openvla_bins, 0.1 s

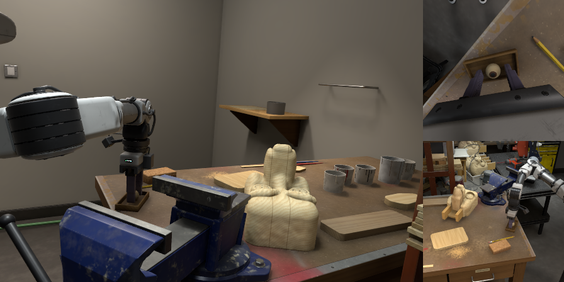R -205 142 867, -7 98 19, 8 -18 98, 48. Camera 1243, 7 -98 -19

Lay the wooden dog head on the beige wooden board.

128 121 127 128 128 128 111
